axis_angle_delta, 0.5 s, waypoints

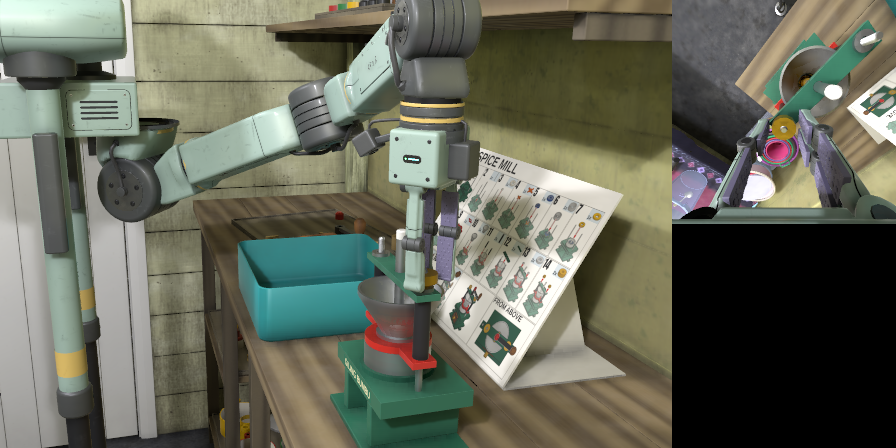R 503 -550 223, 0 0 -100, 74 67 1, 37. Base. Camera 218 -1175 448, 28 93 -25, 96 -28 1

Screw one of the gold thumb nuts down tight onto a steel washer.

position: 0.0 0.0 0.0; rotation: -0.01 0.00 1.00 63.1
base: 0.0 0.0 0.0
